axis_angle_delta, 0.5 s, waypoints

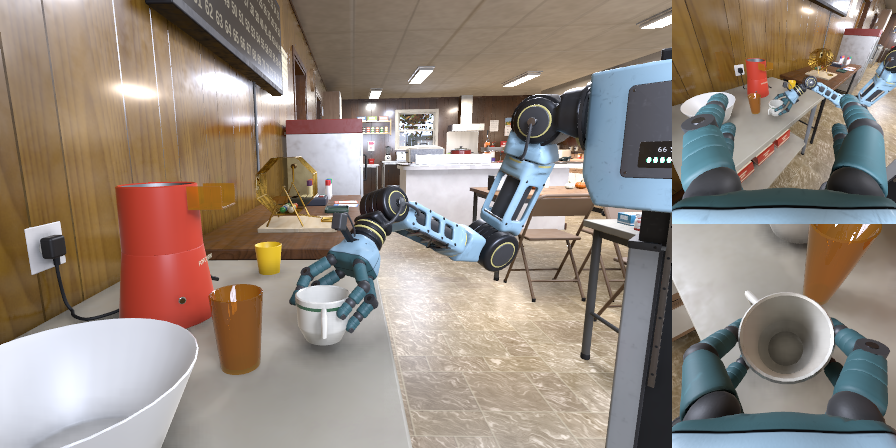R 527 -364 56, 77 14 -63, 18 -98 0, 73, tips 19 -41 131, 19 47 131, -19 43 131, -19 -39 131. L 546 69 319, -10 -99 -7, -99 10 5, 112, tips 19 66 131, 19 -66 131, -19 -66 131, -19 66 131. Camera 887 56 288, -66 -73 -18, -74 68 -2

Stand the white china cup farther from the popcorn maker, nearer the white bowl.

right position: 0.0 0.4 -1.4; rotation: 0.73 0.05 0.69 0.4; gripper: 8.0; thumb: 0.0 -0.5 0.0; index: 0.0 0.5 0.0; middle: 0.0 0.5 0.0; ring: 0.0 -0.5 0.0
left position: 0.0 0.0 0.0
